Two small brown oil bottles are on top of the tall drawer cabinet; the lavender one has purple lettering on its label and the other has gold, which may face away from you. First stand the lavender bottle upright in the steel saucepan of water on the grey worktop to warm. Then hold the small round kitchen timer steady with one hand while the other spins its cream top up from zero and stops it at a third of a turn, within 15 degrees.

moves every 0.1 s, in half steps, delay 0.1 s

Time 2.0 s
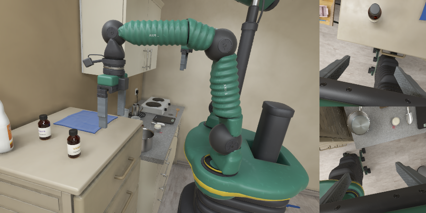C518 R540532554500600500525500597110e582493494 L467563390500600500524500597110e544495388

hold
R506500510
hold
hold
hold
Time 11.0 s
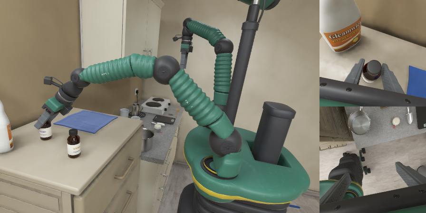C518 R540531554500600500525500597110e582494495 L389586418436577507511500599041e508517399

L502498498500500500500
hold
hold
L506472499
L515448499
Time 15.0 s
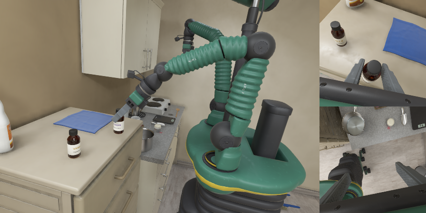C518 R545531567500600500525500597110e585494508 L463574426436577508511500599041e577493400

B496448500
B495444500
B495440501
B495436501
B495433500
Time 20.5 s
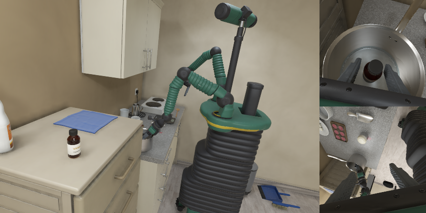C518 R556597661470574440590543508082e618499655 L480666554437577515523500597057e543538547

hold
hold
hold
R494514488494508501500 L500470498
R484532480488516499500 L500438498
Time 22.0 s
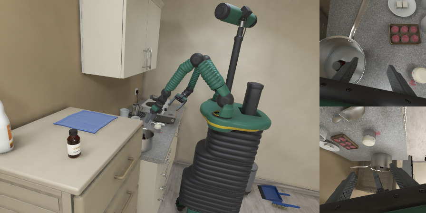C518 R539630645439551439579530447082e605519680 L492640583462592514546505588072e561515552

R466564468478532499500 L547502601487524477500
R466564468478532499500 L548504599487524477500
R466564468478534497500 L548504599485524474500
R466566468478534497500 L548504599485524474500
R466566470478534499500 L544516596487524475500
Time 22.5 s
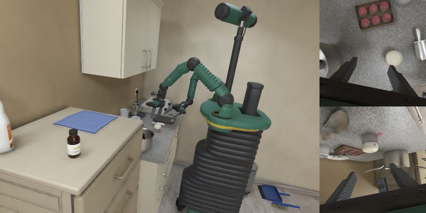C518 R530647637424540449560515422082e598544693 L504641610486599507565504576076e559522563

R470564471478532499500 L540530585489522477500
R475552476482526498500 L529542556493514486500
R482536482488520497500 L515544526497506495500
R492518488494512499500 L507526506
hold
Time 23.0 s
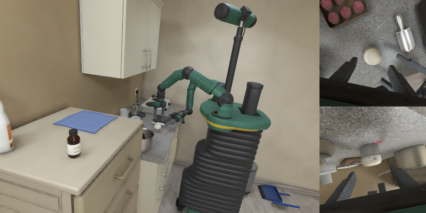C518 R523662631414534461541500409082e592569695 L511650626501600500575500566076e554539575

hold
L501496496
L500498498
R489508495500500500497 L500506498
R472528490 L500522498
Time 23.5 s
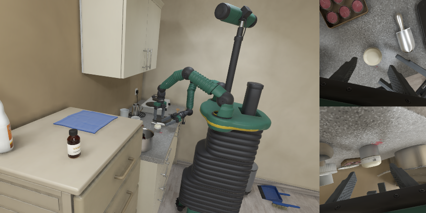C518 R522663631414534462540500409079e591572694 L511651626500600500575500566076e554540576

R455548482 L500532498500498500500
R444562475 L498536498
R448558476 L498532500
R463542482 L500530498
R482522488 L503520497
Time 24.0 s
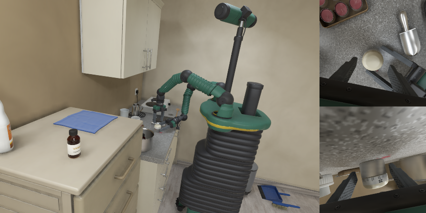C518 R510676627414534462541500409079e585583688 L510660626500600500574500567076e553545577

R495508495 L502508498
hold
hold
hold
R503496497502502500474 L503516497500500500497
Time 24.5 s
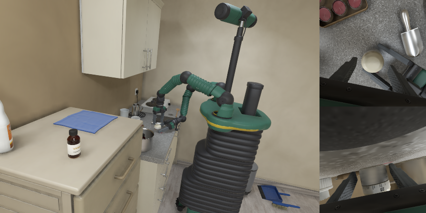C518 R509678626414534462540500409079e584586686 L510662626500600500574500567076e552547578

R503496495 L503536497500500500497
L503540497
L503530497
L501514496
hold
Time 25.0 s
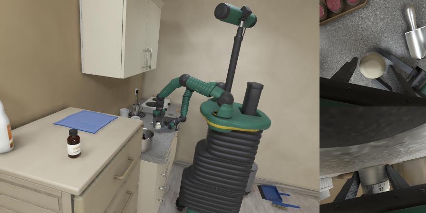C518 R509678625414534463540500408061e583586686 L511670626500600500574500567073e551553579

hold
L502496498500500500481
L502498498
hold
hold
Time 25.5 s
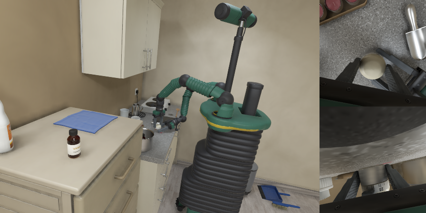C518 R509678625414534463540500408061e583586686 L510670626500600500574500567061e551553580

L503498497500504500500
L503498497500526500500
L503498497500554500490
L503498497500580500500
L503498497500600500500
L503498497500610500500
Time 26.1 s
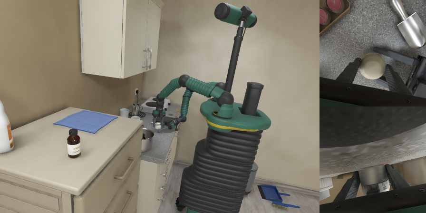C518 R509678625414534463540500408061e583586686 L510670626500600500593500537061e550554578

L500498498500612500500
L500498498502612500500
L500498498502612500500
L500498498500612500500
L500498498500610500500
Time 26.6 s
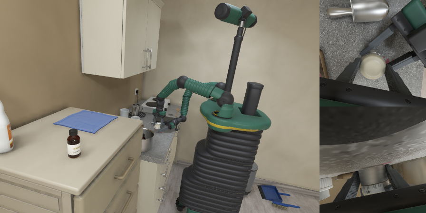C518 R509678625414534463540500408061e583586686 L511670626500600500575500433061e546556573

L500498498502594498500
L500498498500574498500
L500498498500542500500
L500498498500516500500
hold
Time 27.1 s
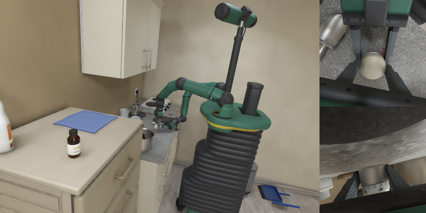C518 R509678625414534463539500408061e583586686 L511670626500600500520500402061e544558570

hold
R502498498500498500519 L500498498500498500515
hold
R500496498
hold
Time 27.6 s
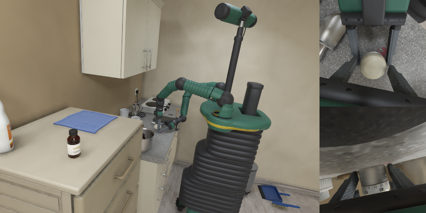C518 R509678625414535462540500408080e583586686 L510670626500600500519500402076e544558570

R504492499 L503494497
R519476506 L503476497
R538456515 L503454497
R556438523 L502430498e501464486
R566428525 L503416497
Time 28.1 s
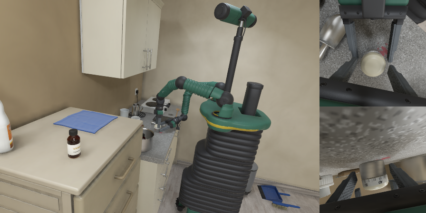C518 R512674627414535462540500408080e585582689 L510666626500600500519500402076e545555569

R559434521 L503410497
R542450513500500502500 L503414497
R521472505 L501432496
R508490500 L499452496
L500474498
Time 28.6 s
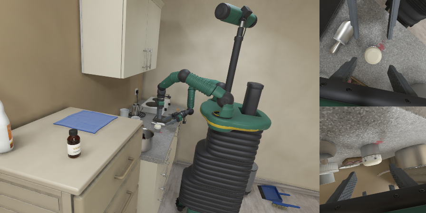C518 R525660632414534463540500408080e593569695 L510646626499600500519500402076e547542565

R500498498
hold
hold
hold
L503498497
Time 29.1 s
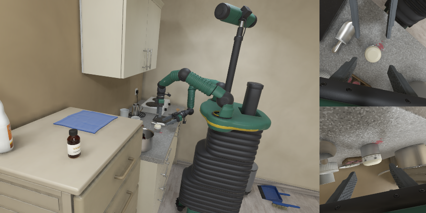C518 R525660632414534462540500408080e593569696 L510643626500600500519500402076e547541565

hold
hold
hold
hold
hold
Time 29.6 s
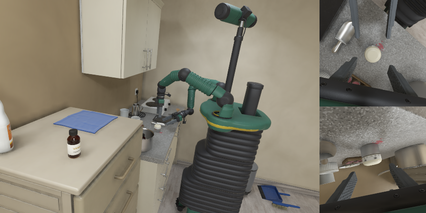C518 R525660632414534462540500408080e593569696 L510643626500600500519500402076e547541565

done
